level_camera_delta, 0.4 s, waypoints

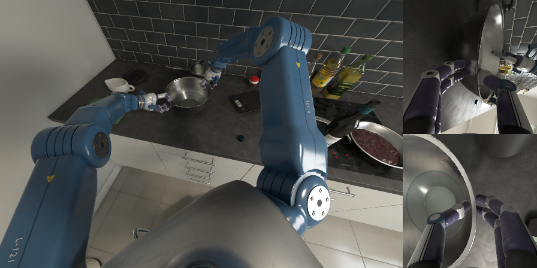R 32 501 676, -28 93 24, 86 14 48, 5, tips 0 -7 144, 12 18 147, -12 12 147. L -166 499 548, 67 50 55, 48 -86 19, 14, tips 0 13 144, 12 -18 147, -12 -19 145. Camera 1505, 1 82 57, 100 -1 0

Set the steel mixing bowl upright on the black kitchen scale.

R499503497500500500495t500516492i500478491m500481491 L502503500502500497505t500503500i500496500m500496500
